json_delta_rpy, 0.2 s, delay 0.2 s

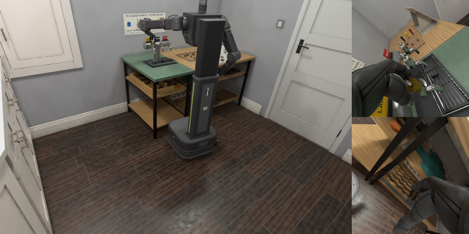R 164 -299 601, -7 -19 -98, 99 13 -10, 81, tips 13 -10 103, 18 89 104, 3 90 105, -11 90 102, -24 88 86. L 619 205 992, 0 -1 -100, -30 95 -1, 28, tips 13 -19 104, 20 -60 105, 4 -59 105, -8 -35 48, -18 -35 43. Base. Camera -1463 990 1515, 74 -39 -55, -44 -90 5

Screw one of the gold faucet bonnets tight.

{"left": {"grip": 0.39, "thumb": {"thumb_x": 0.0, "thumb_y": 9.1, "thumb_z": 1.0}, "index": {"index_x": 0.2, "index_y": -6.0, "index_z": 0.3}, "middle": {"middle_x": -0.2, "middle_y": -6.1, "middle_z": 1.2}, "ring": {"ring_x": 0.9, "ring_y": 0.9, "ring_z": 0.9}}}
